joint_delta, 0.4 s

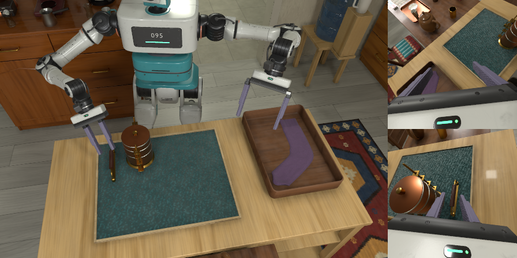R joints 45 53 -44 115 -117 68 41, 535 -177 103, 50 40 -77, 21 -92 -33, 46. L joints 68 84 -44 108 -84 78 -1, 491 395 262, 53 -24 -82, -42 -91 -1, 128. Torso joints 330. Base. Camera 1241 199 1086, -64 -3 -77, -5 100 0

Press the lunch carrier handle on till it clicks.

R493495497493494490503500 B500500500
